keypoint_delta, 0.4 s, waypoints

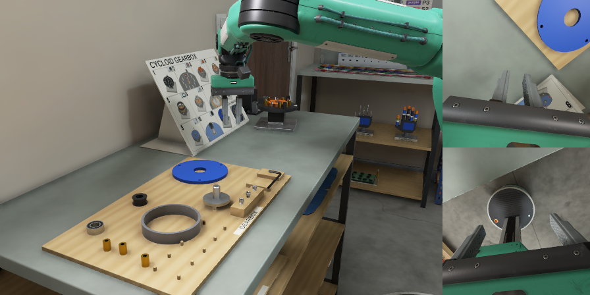R 499 25 1219, -1 100 -1, 62 1 78, 110. L 29 286 1038, 0 100 1, -99 0 -12, 23. Base. Camera 403, 0 33 94, 100 0 0

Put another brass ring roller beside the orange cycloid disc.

R500500500500500499500500499 L442511363502500493501500501 B500500500
